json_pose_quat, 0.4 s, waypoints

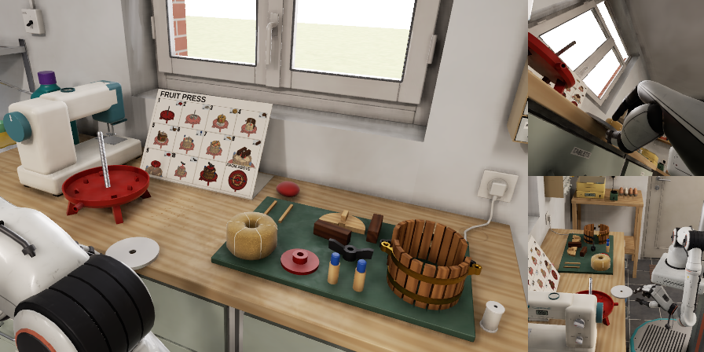R 200 396 10, 92 -17 -34, 34 -5 94, 12, tips 21 43 176, 22 91 178, 9 62 105, -14 57 94, -30 56 85. Base. Camera -47 -375 582, 65 63 -42, 71 -71 3
{"arm": {"position": [0.200, 0.396, 0.010], "rotation": [0.443, 0.627, 0.526, 0.364], "gripper": 0.012, "thumb": [0.021, 0.043, 0.176], "index": [0.022, 0.091, 0.178], "middle": [0.009, 0.062, 0.105], "ring": [-0.014, 0.057, 0.094], "little": [-0.030, 0.056, 0.085]}, "base": [0.000, 0.000, 0.000]}

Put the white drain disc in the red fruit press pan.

{"arm": {"position": [0.244, 0.390, 0.011], "thumb": [0.021, 0.042, 0.176], "index": [0.022, 0.090, 0.178], "little": [-0.030, 0.055, 0.085]}}
